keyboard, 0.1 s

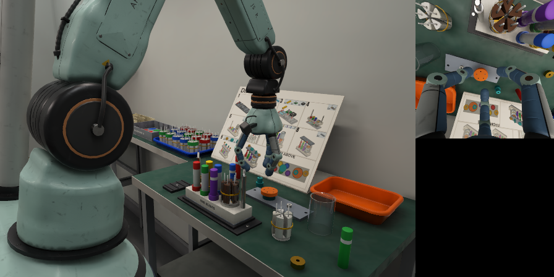R 133 253 699, 1 100 1, -43 -1 90, 50, tips 0 -33 146, 29 17 146, -29 16 146. Base. Camera 360, 0 25 97, 100 0 0

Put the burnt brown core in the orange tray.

> a17 r16 s14 x1
